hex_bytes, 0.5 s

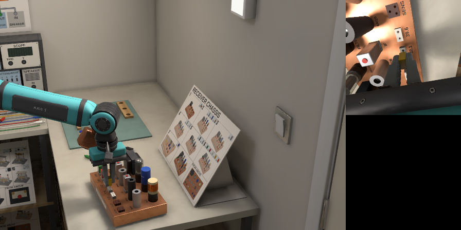R -207 860 1340, 0 100 0, -92 0 -40, 11. Base. Camera 948, 0 42 91, 100 0 0

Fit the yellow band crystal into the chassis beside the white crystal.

7FB803898800800800FFF800800800
